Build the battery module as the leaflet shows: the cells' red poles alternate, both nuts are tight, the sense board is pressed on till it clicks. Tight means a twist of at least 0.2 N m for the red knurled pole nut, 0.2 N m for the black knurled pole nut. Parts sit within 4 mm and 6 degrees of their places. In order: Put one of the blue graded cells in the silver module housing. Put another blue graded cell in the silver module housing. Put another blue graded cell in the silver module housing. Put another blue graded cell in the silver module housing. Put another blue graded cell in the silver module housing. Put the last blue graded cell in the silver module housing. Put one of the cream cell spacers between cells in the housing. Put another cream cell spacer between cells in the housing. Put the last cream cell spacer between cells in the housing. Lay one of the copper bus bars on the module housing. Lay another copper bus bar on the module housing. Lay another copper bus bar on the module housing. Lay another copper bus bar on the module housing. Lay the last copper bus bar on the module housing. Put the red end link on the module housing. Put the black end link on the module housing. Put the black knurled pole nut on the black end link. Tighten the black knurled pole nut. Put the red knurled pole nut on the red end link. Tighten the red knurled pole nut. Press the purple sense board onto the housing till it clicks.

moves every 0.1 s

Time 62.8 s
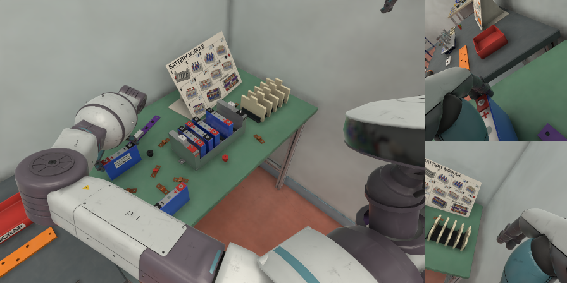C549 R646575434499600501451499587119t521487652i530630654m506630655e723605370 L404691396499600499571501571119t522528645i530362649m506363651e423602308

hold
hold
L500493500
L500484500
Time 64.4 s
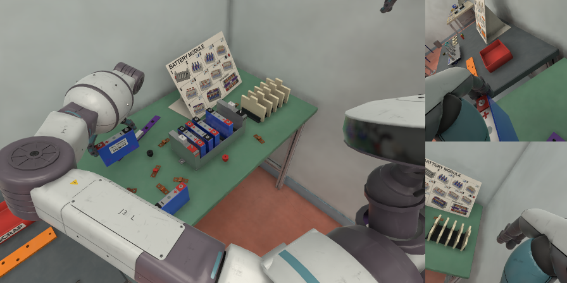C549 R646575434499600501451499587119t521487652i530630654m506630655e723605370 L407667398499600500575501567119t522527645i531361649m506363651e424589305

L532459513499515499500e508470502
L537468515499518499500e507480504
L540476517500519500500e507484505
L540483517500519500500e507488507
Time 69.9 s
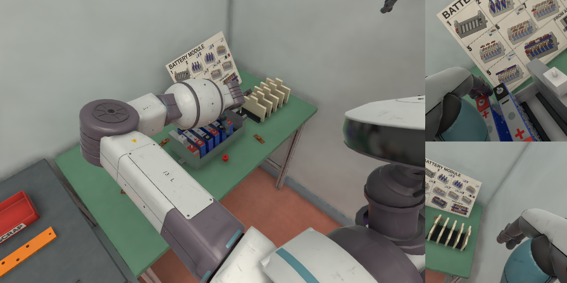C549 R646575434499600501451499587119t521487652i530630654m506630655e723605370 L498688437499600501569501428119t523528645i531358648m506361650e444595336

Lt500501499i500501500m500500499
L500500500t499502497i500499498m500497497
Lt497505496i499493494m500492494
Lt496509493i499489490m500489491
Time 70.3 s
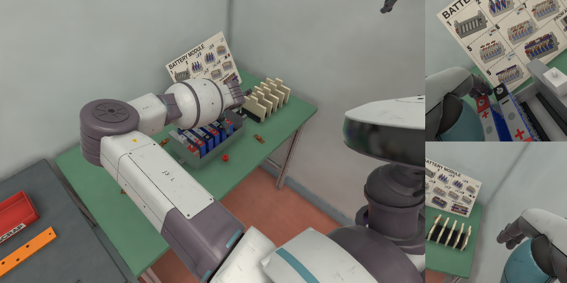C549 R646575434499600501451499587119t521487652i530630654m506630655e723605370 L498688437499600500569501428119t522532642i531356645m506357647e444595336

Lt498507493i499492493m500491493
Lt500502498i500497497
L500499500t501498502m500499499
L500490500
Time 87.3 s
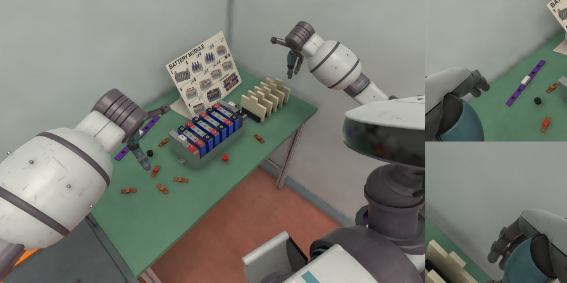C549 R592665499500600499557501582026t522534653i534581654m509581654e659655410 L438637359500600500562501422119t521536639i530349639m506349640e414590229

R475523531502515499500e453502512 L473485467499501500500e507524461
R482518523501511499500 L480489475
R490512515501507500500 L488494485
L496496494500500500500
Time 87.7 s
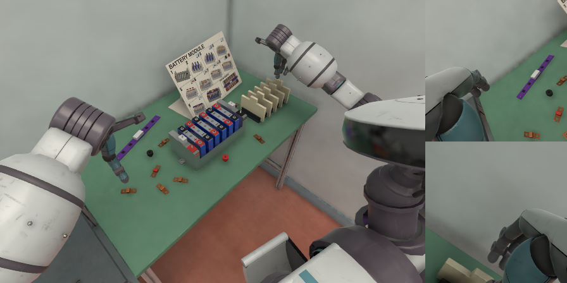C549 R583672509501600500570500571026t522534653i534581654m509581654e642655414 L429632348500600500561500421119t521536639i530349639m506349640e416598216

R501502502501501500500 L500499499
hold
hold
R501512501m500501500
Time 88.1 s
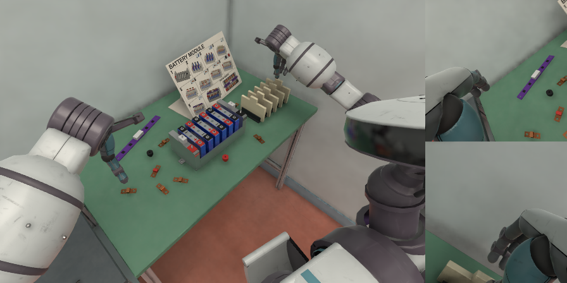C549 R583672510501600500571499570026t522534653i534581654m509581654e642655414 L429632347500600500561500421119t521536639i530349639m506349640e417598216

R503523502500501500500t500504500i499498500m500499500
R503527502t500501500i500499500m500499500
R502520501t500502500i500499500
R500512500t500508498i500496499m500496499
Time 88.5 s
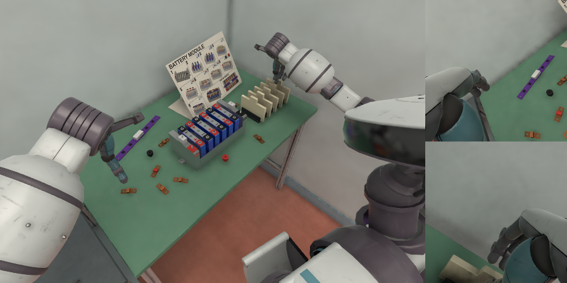C549 R584681511501600500572499570024t522536653i534580654m509580654e642659412 L429632347500600500561500421119t521536639i530349639m506349640e416598216

Rt499500500i499500500m500501500
Rt500504499i500498499m500499499
Rt500496501i500501501m500501501
Rt500498501
Rt500502501i500497501m500497501
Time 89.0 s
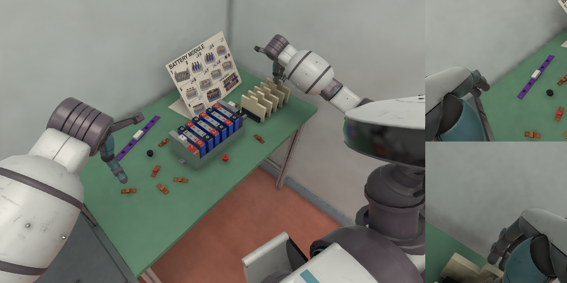C549 R584682511501600500572499570021t521538653i533579655m509580654e642660412 L429632347500600500561500421119t521536639i530349639m506349640e416598216

Ri500494500m500495500
Rt500505500i500494500m500495500
Rt500505500i500494500m500495500
Rt500505500i500494500m500495500
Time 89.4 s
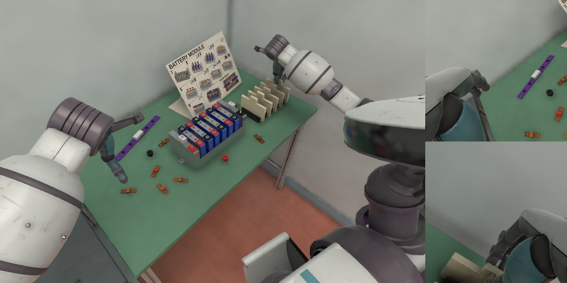C549 R584682511501600500572499570010t522543654i534573655m509574655e642660412 L429632347500600500561500421119t521536639i530349639m506349640e416598216

Rt500499500i500499499m500495500
Rt500504498i500496498m500499499
Rt501511497i499494498m500497498
Rt501518495i499492498m500495497
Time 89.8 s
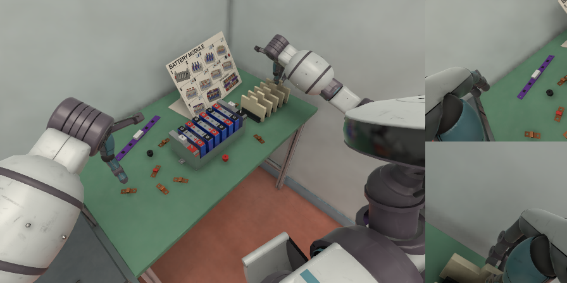C549 R584682511501600500572499570008t522543653i534571655m509572654e642660412 L429632347500600500561500421119t521536639i530349639m506349640e416598216

Rt502519494i498491497m500493497
R500499500i498490497m499493497
R500491500
R500482500
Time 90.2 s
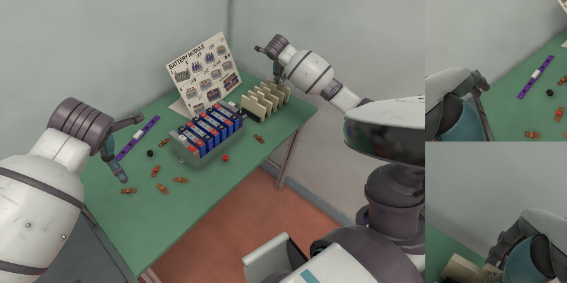C549 R584681511501600500572499570007t522544653i534571655m509572654e642659412 L429632347500600500561500421119t521536639i530349639m506349640e416598216

R500476500e501488505
R500477499
R500485500
hold
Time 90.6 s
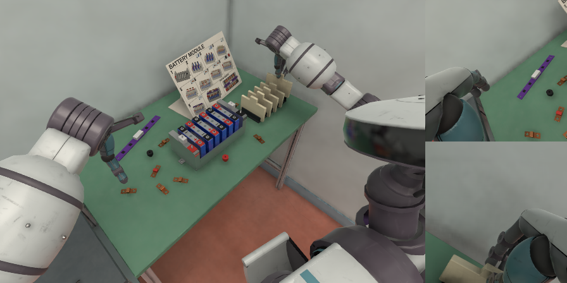C549 R584673511501600501572499570007t521544653i534571655m509572654e642655414 L429632347500600500561500421119t521536639i530349639m506349640e416598216

hold
hold
R501487500
R500473499
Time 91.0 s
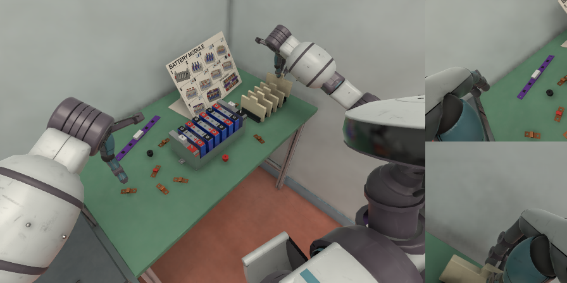C549 R584671511501600500572499570007t521544653i534571655m509572654e642655414 L429632347500600500561500421119t521536639i530349639m506349640e416598216

R498459498
R496455497e502468511
R492454494e514446515
R488456490e519433514
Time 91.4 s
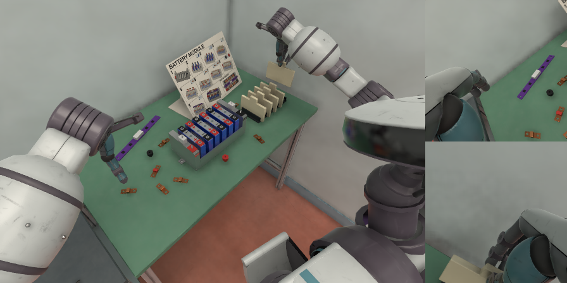C549 R582654509501600501572499570007t521544653i534571655m509572654e643641419 L429632347500600500561500421119t521536639i530349639m506349640e416598216

R484460484e515433511
R475465477e508435508
R467473470e500441506
R460482465e493449504
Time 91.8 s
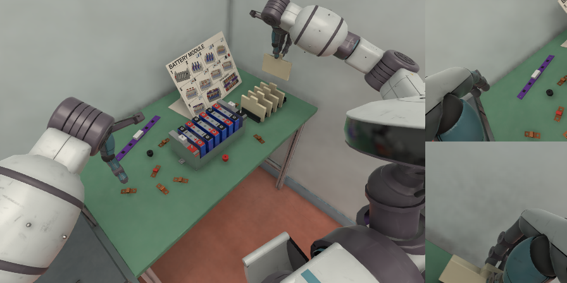C549 R573640500501600501572498570007t521544653i534571655m509572654e647615422 L429632347500600500561500421119t521536639i530349639m506349640e416598216

R458492462e488457503
R456500461500501500500e481466503
R456503461e478470502
R455504461e473474502
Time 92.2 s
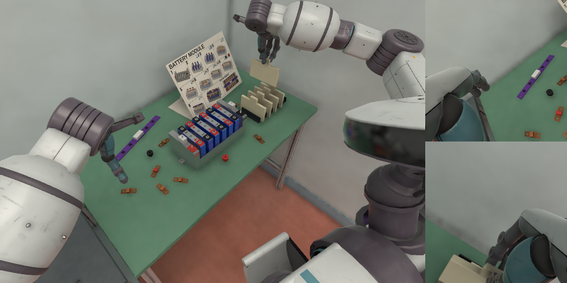C549 R555638485502600502572497569007t521544653i534571655m509572654e640600423 L429632347500600500561500421119t521536639i530349639m506349640e416598216

R455504460e472470500
R455505460e468467499 L500500500
R456503460500500500500e465462496 Le500501500
R456505460e461462494
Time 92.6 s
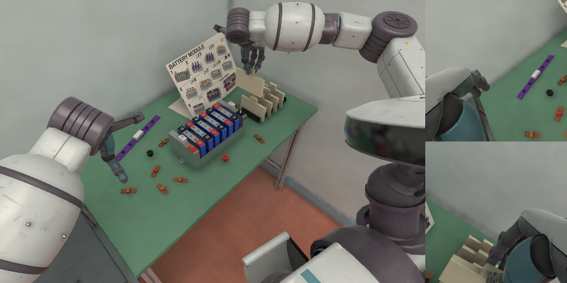C549 R537641468502600503572497569007t521544653i534571655m509572654e627587423 L429632347500600500561500421119t521536639i530349639m506349640e416598216

R456501461e459457490
R456503461500501500500e455458487
R457504461e452458483
R456503461e449459479
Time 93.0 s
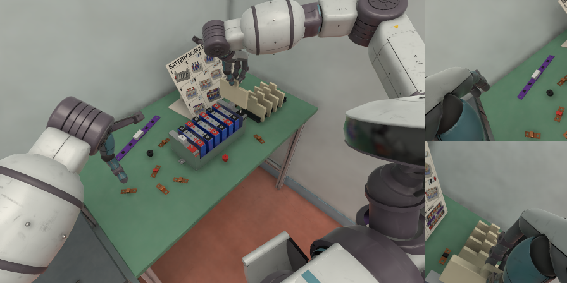C549 R519642452502600504573496568007t521544653i534571655m509572654e609570418 L429631348500600500561500421119t521536639i530349639m506349640e417597216

R457504461e451469479
R456502462500500500500e453485483
R457503462e454499487
R457505461500500500500e456503487
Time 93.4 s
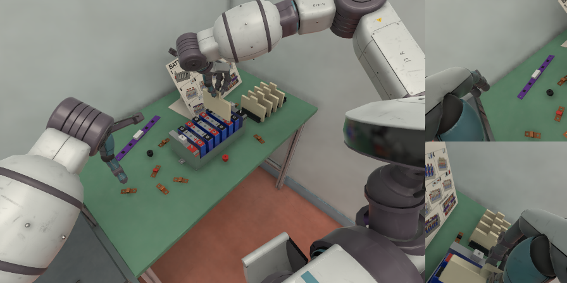C549 R500644436502600504573496568007t521544653i534571655m509572654e589562410 L429632347500600500561500421119t521536639i530349639m506349640e416597216

R457505462e456505486
R458507463501501500500e456508485
R462510466e459510485
R475516477e472512491
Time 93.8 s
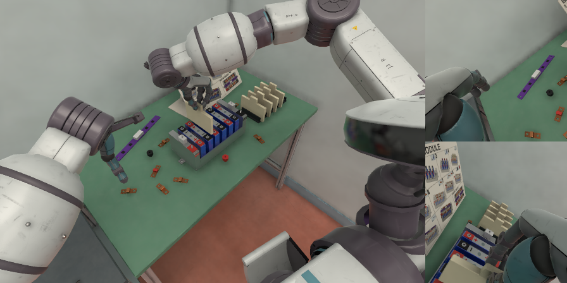C549 R483647421502600505574495567007t521544653i534571655m509572654e570565404 L429632347500600500561500421119t521536639i530349639m506349640e416597216

R490520490t503517495i498489496e487512498
R499514499e496507501
hold
hold
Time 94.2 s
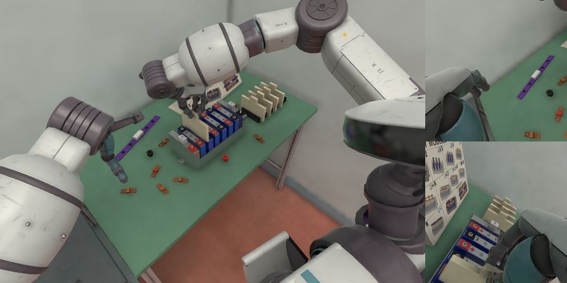C549 R481652419502600505574495567007t522544653i534570655m509572654e567568403 L429631348500600500561500421119t521536639i530349639m506349640e417597216

hold
hold
hold
R499502502
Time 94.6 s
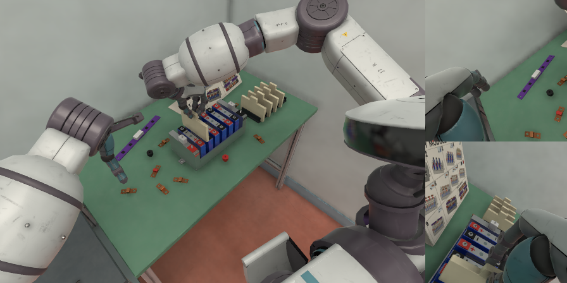C549 R480652418502600505574495567007t522544653i534570655m509572654e567568404 L428632347500600500561500421119t521536639i530349639m506349640e417597216

R497503504499501501500
R497506503
R498507502
R500509500
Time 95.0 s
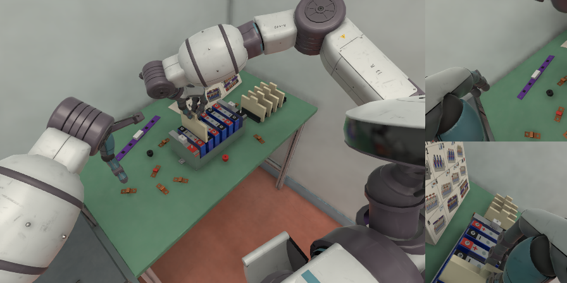C549 R480655419502600504575496567007t522544653i534570655m509572654e566570404 L429632347500600500561500421119t521536639i530349639m506349640e417597216

R500508500
hold
hold
hold
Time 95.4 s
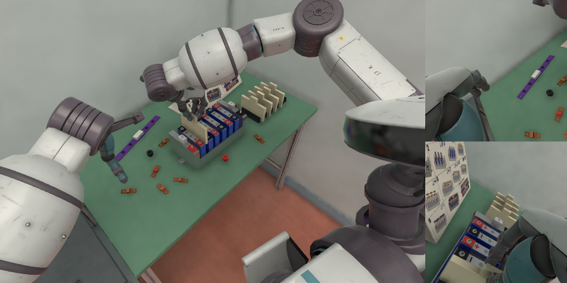C549 R479657419501600504575496567007t522544653i534570655m509572654e566571404 L429632347500600500561500421119t521536639i530349639m506349640e417597216

R500512499
R500525499
R500536500e492518502
R500536501e493518502
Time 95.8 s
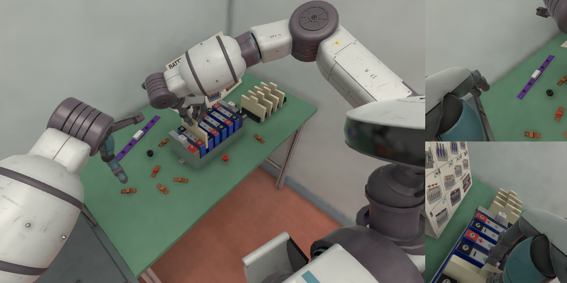C549 R479665419502600504575496567007t522544653i534570655m509572654e564576405 L429632347500600500561500421119t521536639i530349639m506349640e417597216

R500532500e494517502
R501524499e496514502
R501515500e498508501
R501512499e497508501
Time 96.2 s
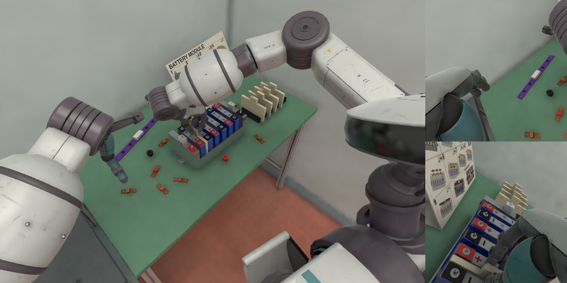C549 R480676419502600504575496567007t522544653i534570655m509572654e562582406 L429632347500600500561500421119t521536639i530349639m506349640e417597216

R500505500e498503500
hold
R500502500
hold
Rt503513496i498492497m500494497
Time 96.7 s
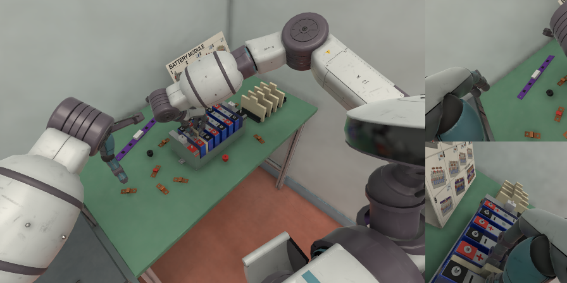C549 R479677419501600504575496567008t522543654i534571655m509572654e562582406 L429632347500600500561500421119t521536639i530349639m506349640e417597216

Rt501504499i499497499m500498499
R500501500t500499500i500501500m500501500
hold
Ri500501500m500501500
Rt500499500i500501500m500501500
Rt500497500i500503500m500503500
Rt500493500i500509500m500507500
Rt500493500i499507500m500506500
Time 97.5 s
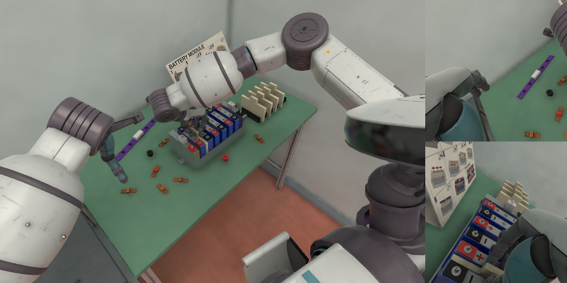C549 R479678419501600504575496567016t521540653i534576655m509577655e562582406 L429632347500600500561500421119t521536639i530349639m506349640e417597216

Rt500494499i499503499m500502500
Rt500496499
hold
R500499500t500501500
